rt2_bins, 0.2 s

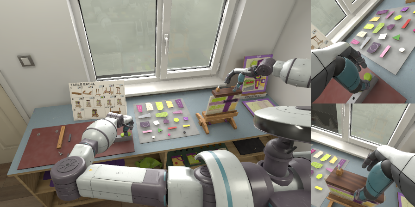R 798 -203 370, -4 34 -94, 99 14 1, 76, tips 21 10 153, 30 106 155, 6 107 154. L 675 512 103, 0 0 -100, -94 33 0, 38, tips 21 -29 153, 34 -87 155, 9 -87 154. Base. Camera -179 419 1112, 74 -8 -67, -9 -100 2

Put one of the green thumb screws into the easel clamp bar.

0 128 128 128 128 128 128 92 128 128 128 128 128 128 128 128 128 128 128 122 128 128 128 174 128 128 128 128 128 128 128 128 128 128 128 128
